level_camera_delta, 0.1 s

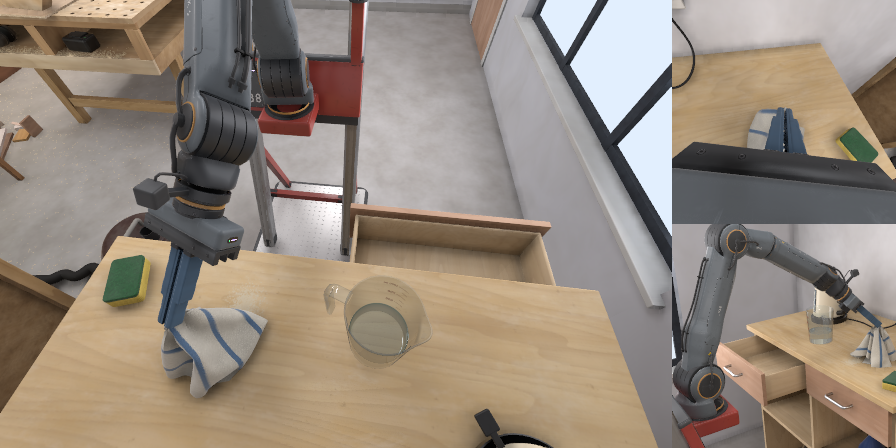R -249 435 150, -35 71 -62, -87 0 50, 3. Camera 1480, -2 81 58, 100 2 0

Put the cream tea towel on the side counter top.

R500546501500500500497
